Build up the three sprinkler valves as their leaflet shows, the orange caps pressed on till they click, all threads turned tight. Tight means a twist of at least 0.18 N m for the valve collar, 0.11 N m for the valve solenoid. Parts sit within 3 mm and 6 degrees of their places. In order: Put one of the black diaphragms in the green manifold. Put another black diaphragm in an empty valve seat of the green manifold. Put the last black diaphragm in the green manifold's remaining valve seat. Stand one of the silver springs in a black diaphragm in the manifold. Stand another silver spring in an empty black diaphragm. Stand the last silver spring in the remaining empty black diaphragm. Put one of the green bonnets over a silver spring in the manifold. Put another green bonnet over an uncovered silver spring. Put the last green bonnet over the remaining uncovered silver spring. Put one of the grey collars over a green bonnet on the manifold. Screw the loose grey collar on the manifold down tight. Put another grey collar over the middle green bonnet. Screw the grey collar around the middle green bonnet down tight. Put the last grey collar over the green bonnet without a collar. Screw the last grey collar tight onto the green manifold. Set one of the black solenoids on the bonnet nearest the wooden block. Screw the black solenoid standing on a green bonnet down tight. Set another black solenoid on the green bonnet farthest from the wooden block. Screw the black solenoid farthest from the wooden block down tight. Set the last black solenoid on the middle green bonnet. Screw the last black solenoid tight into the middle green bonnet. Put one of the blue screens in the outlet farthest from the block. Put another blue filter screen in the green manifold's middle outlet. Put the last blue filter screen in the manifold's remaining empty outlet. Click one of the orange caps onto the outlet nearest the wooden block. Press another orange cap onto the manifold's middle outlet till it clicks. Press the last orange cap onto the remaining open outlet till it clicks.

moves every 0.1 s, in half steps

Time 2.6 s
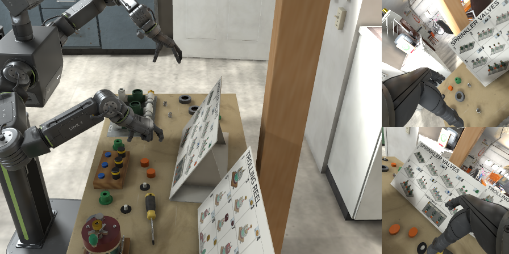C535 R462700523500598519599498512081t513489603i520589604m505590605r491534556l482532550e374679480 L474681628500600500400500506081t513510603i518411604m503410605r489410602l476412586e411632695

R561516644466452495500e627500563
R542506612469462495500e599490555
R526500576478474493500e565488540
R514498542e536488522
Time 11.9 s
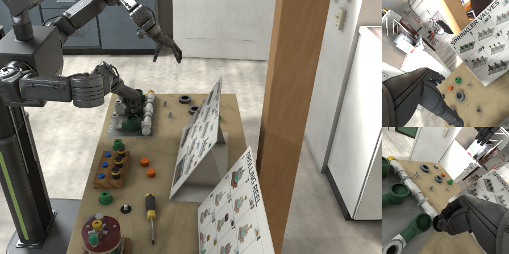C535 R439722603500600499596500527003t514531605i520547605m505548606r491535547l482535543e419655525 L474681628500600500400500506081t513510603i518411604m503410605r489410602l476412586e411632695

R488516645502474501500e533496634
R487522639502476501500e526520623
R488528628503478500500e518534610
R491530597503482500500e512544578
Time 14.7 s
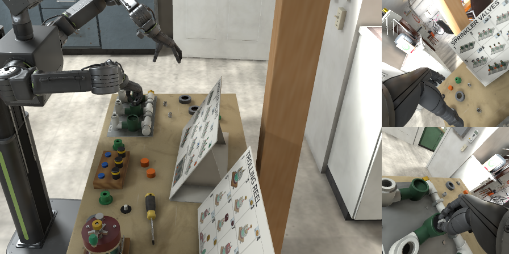C535 R437733634500600500589500545004t513531605i520546605m505548606r491536547l482535543e425663552 L474681629500600500400500506081t513510603i518411604m503410605r489410602l476412586e411632695

hold
hold
hold
R498500496501498498500t500510497i499497499m500494498
R498500496501496498500t500503499i500499499m500498499
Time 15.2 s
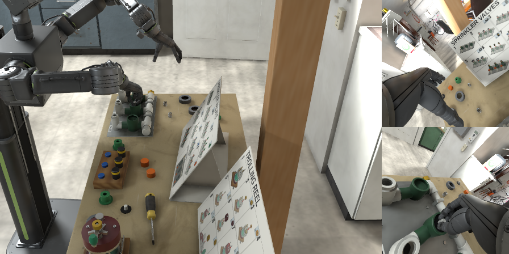C535 R437733634500600500589500545004t513531605i520546605m505548606r491536547l482535543e425663552 L474681629500600500400500506081t513510603i518411604m503410605r489410602l476412586e411632695

Rt500499500i500501500m500501500
R498498499500496500500t500499500i500501500m500501500
R498496499t500498500i500502500m500502500
R498492499t500498500i500502500m500502500
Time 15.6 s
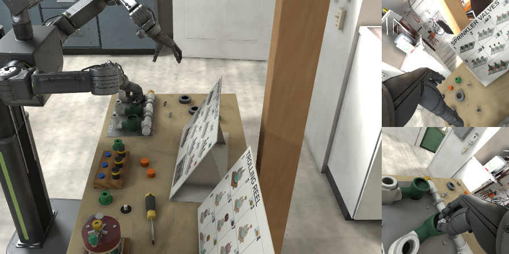C535 R437733634500600500588500547008t513529605i520548605m506550606r491536547l482535543e425663552 L474681629500600500400500506081t513510603i518411604m503410605r489410602l476412586e411632695

R498480499t500494500i500506500m500506500r500499501l500500501
R498466496500498500500t500490499i500511500m500510499r500500503l501498502
R507446478500496500500r500499503l500499504
R514430453500492500500t499494500m500505500r500498504l500499503e491450441
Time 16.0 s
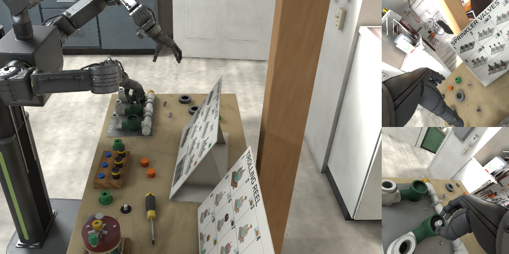C535 R437729633500600500588500548025t513521604i521558605m506559605r491535550l482533545e425661550 L474681629500600500400500506081t513510603i518411604m503410605r489410602l476412586e411632695

R527430423500490500500r500498503e484446407
R536438397502488501500i499501500r500499503l500500501e475454385
R542452382502488501500l501500501e466464374
R546464373500488500500r500500502l501500501e457474369
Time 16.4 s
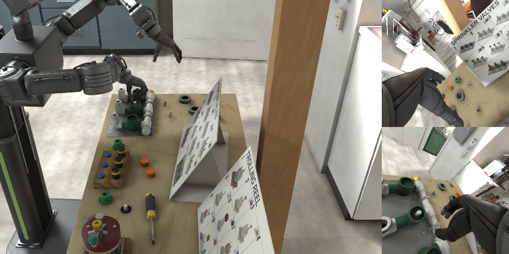C535 R443719619500600500585500553030t513518605i520560605m506561605r491534553l482533547e422653534 L474681628500600500400500506081t513510603i518411604m503410605r489410602l476412586e411632695

R547474368500488500500r500500502l501500501e449480373
R547482368500486500500l500500501
R548486367500486500500l500500501
R548492367500488500500l500500501
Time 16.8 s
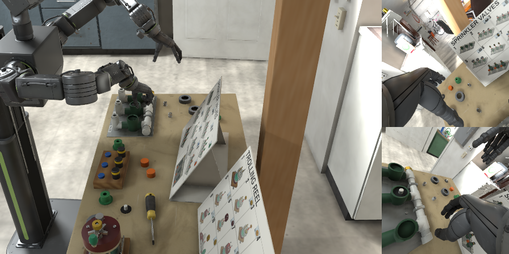C535 R451716599500600500580500559030t512518605i520560605m506561605r492533555l482533549e413650514 L474681628500600500400500506081t513510603i518411604m503410605r489410602l476412586e411632695

R548496367500488500500l500500501
R548500367500488500500
R548502367498488499500e442510433
R550506368498488499500
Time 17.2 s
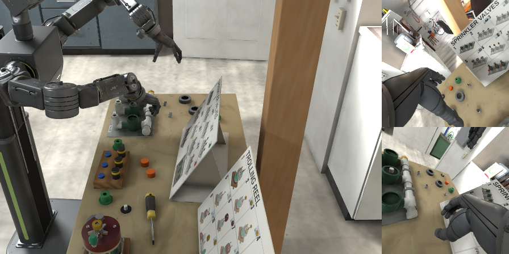C535 R459715577500600501576500565030t512518605i520560605m506561605r492534555l482533549e403652500 L474681628500600500400500506081t513510603i518411604m503410605r489410602l476412586e411632695

R549512369498488499500
R549516369500488500500
R545526374500488500500
R541532386498488499500
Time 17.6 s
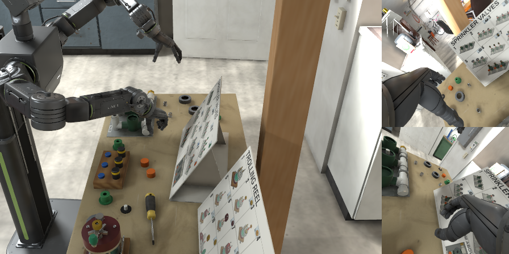C535 R467718557500600501572500569030t512518605i520560605m506561605r492534555l482533549e396657492 L474681628500600500400500506081t513510603i518411604m503410605r489410602l476412586e411632695

R530534415498490499500
R517532446
R508522472498496499500
hold
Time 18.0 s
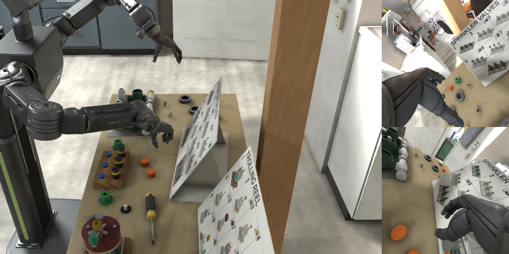C535 R471723545500600501569500573030t512518605i520560605m506561605r492534555l482533549e394662490 L474681628500600500400500506081t513510603i518411604m503410605r489410602l476412586e411632695

hold
hold
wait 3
R496498505e506496505
R498498506e508494506
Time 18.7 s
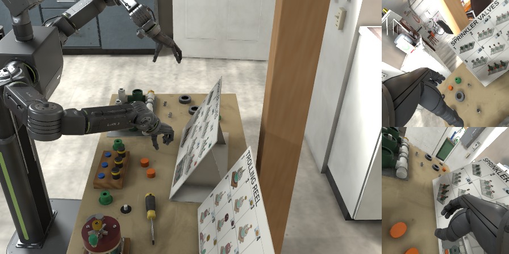C535 R471724545500600500568500573030t512518605i520560605m506561605r492534555l482533549e394662490 L474681628500600500400500506081t513510603i518411604m503410605r489410602l476412586e411632695

hold
hold
hold
hold
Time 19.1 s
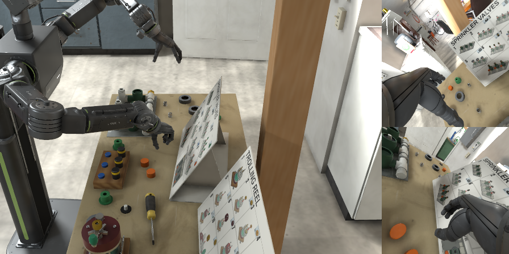C535 R471724545500600500568500573030t512518605i520560605m506561605r492534555l482533549e394662490 L474681628500600500400500506081t513510603i518411604m503410605r489410602l476412586e411632695

B499504496
B497515485
B494530470
B491543458
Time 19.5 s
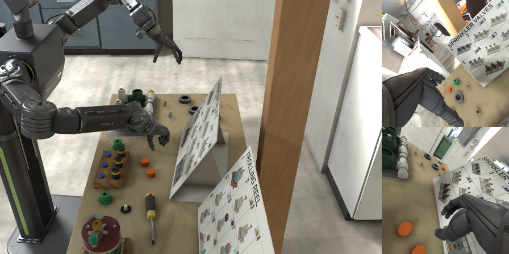C535 R466724544500600501573500569030t512518605i520560605m506561605r492534555l482533549e388661494 L474681627500600501401500512081t513510603i518411604m503410605r489410602l476412586e414632698

B490551450
B490554448
B490550451
B492540459
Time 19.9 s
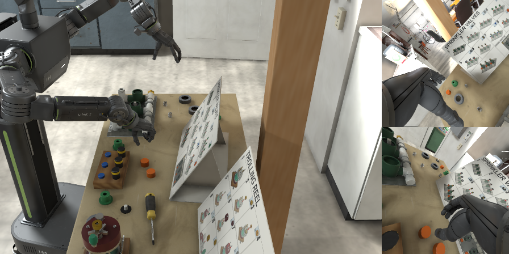C535 R453723550500600500582500557030t512518605i520560605m506561605r492534555l482533549e369662510 L473681631500600500404500526081t513510603i518411604m503410605r489410602l476412586e424632707

B495527472
B498512488
hold
hold
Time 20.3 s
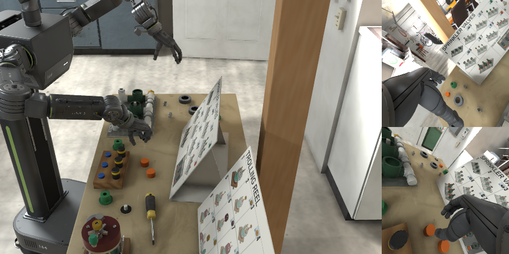C535 R451724549500600500584500554030t512518605i520560605m506561605r492534555l482533549e363662515 L473681629500600500405500530081t513510603i518411604m503410605r489410602l476412586e429632709

hold
hold
hold
hold
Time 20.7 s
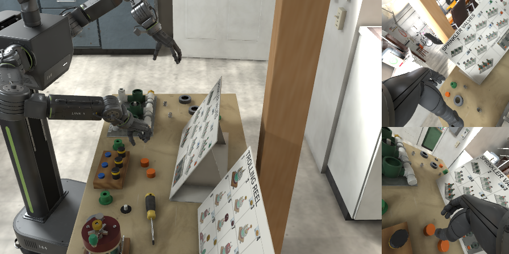C535 R451724550500600500584500554030t512518605i520560605m506561605r492534555l482533549e363661515 L473681630500600500404500530081t513510603i518411604m503410605r489410602l476412586e428632710

hold
hold
R497500488500504500500
R494500471500508500500
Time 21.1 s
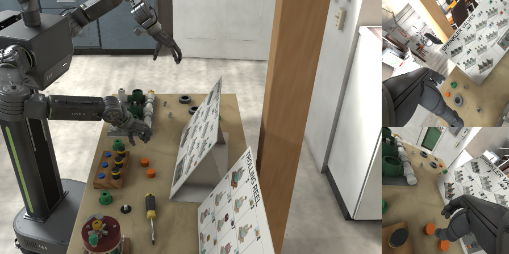C535 R451724548500600500584500553030t512518605i520560605m506561605r492534555l482533549e363662515 L473681629500600500404500530081t513510603i518411604m503410605r489410602l476412586e428632710

R491502438500518500500
R487506406500528500500
R483510381500536500500
R482514365500540500500e462510487
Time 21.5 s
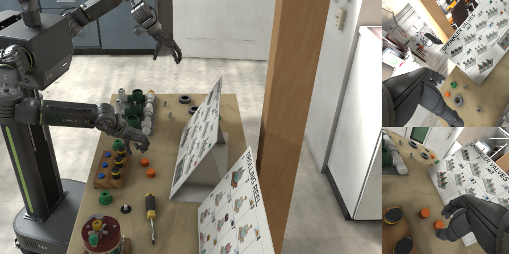C535 R449725534500600500592500540030t512518605i520560605m506561605r492534555l482533549e358663513 L473681629500600500404500530081t513510603i518411604m503410605r489410602l476412586e428632710

R481518360498542499500e468510489
R481520357498542499500e476508492
R481526357498542499500
R481530357497542500500
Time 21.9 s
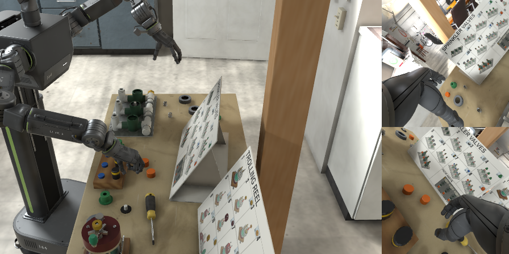C535 R447729511500600501598499518030t512518605i520560605m506561605r492534555l482533549e353665511 L473681629500600500404500530081t513510603i518411604m503410605r489410602l476412586e428632710

R482538365497542500500
R484546379497538500500
R488546412498530499500
R493540445498522499500
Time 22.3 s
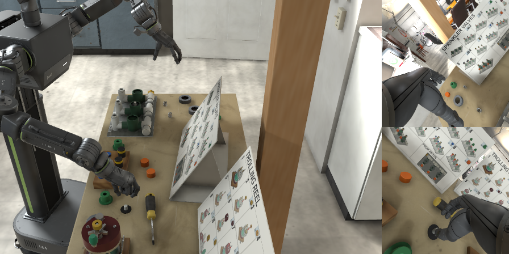C535 R444736492500600501600500499030t512518605i520560605m506561605r492534555l482533549e353669511 L473681629500600500404500530081t513510603i518411604m503410605r489410602l476412586e428632710

R495526474
hold
hold
hold
hold
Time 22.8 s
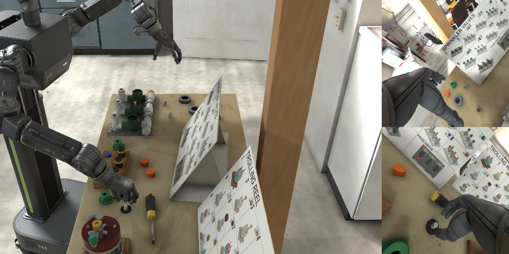C535 R444738490500600500600500495030t512518605i520560605m506561605r492534555l482533549e354670512 L473681629500600500404500530081t513510603i518411604m503410605r489410602l476412586e428632710

R499512504t500507500i500496501m500494500
R501524506i500496501
R499536504i500495500m500494500e521512505
R500540503t500506500i500493500m500494500e520516507
